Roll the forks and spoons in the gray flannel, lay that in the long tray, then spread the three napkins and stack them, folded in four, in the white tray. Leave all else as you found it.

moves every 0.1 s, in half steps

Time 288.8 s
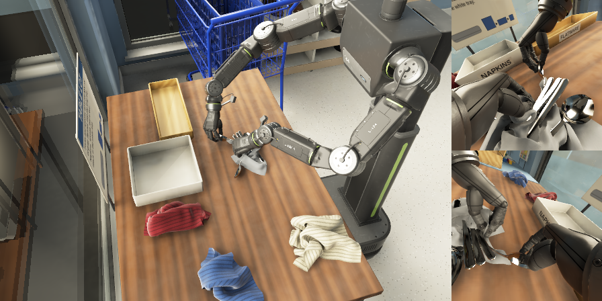C546 R487763517528595486458500409000t512533603i517543605m501545605r489543602l477541592e537689582 L507766505495593537600502508000t513463603i519459605m503461606r489462602l477460592e589714442

hold
hold
Rm504489494
hold
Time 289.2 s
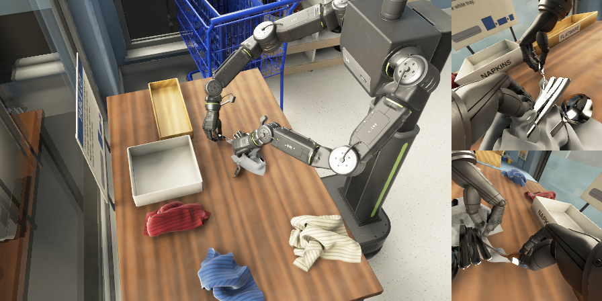C546 R486763518528595486457500410000t512533603i517543605m502545605r490543602l477541592e537689582 L507766505495593537600502508000t513463603i519459605m503461606r489462602l477460592e589714442

hold
hold
R499496504500502500500t502518492i499490495m496491495r501496498
R496496507500504500500t502520492i499489495
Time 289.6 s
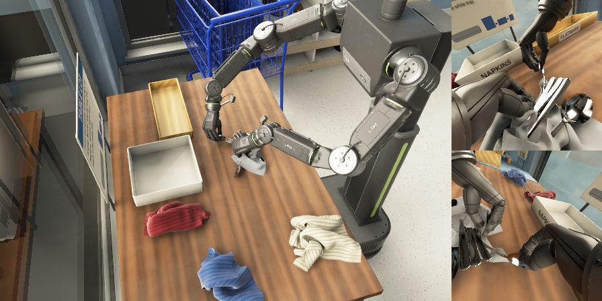C546 R486763518528595486457500410000t512532603i517542605m506544605r490543602l477541592e537689582 L507767505495593537600502508000t513463603i519459605m503461606r489462602l477460592e589714442

R489496515500508500500t503523489i499488493m498490494
R481498519500512500500t504526487i499486493
R475498525502514501500
R472496529502516501500i498487494 Ll499502499
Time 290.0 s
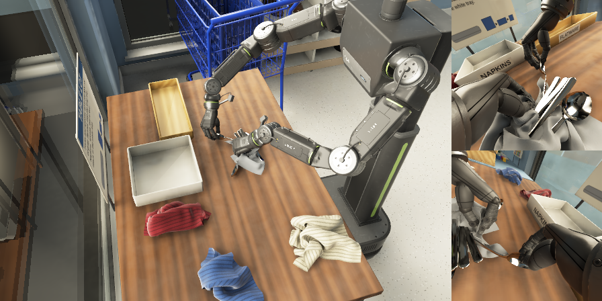C546 R483763520528595485452500412000t513532603i518542605m504545605r490544602l477541592e537689583 L507766505495593537600502508000t513463603i519458605m503461606r489462602l480458592e589714442

R470496532501516503500m500489494 L506500496500500500500
R468494534501516503500
R467496536501516503500t501524488i498486493r500494497
R468494534502516501500i498485492m497488493r500496498
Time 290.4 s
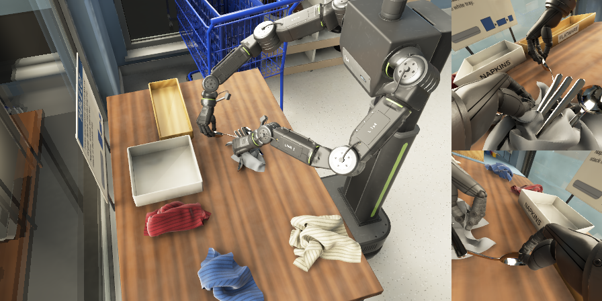C546 R479763525526595483445499416000t514533603i518543605m508545605r490543602l477541592e537689583 L507766505495593537600502507000t513462603i519459605m503461606r489461602l480458592e589714442

R470494532500516500500 Ll497503499
R473494531500516500500i497486493
R479496527502514501500m503492496r500500501
R486496518t501523488i497481491m501498500l500498500
